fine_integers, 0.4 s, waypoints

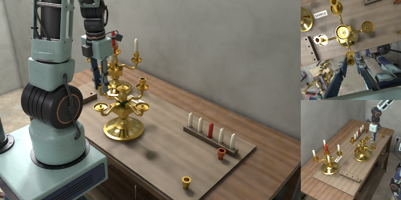R 329 214 1066, 4 0 -100, 1 -100 0, 28. Base. Camera -275 -615 1613, 62 60 -51, 70 -71 1
32907,21416,106649,31384,93,553,2757,0,0,0

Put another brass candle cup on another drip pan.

32064,21989,103449,31416,100,509,1942,21,4,3
